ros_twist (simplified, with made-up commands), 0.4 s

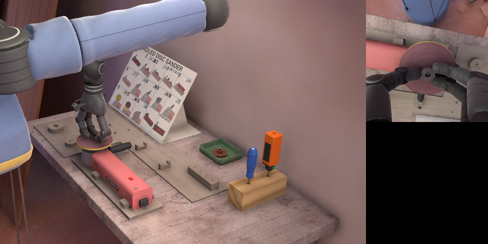R 507 20 101, 0 0 -100, 5 100 0, 19, tips 0 -22 158, 15 20 160, -15 20 160. Base. Camera -508 -1361 1026, 65 62 -45, 71 -71 5

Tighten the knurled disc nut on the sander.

twist: {linear: {x: -0.002, y: 0.001, z: -0.001}, angular: {x: 0.00, y: 0.00, z: -1.44}}
gripper: {position: 0.005}
thumb: {thumb_x: 0.000, thumb_y: -0.011, thumb_z: 0.005}
index: {index_x: 0.000, index_y: 0.012, index_z: 0.005}
middle: {middle_x: 0.000, middle_y: 0.008, middle_z: 0.003}
cmd_vel: {linear: {x: 0.000, y: 0.000}, angular: {z: 0.000}}
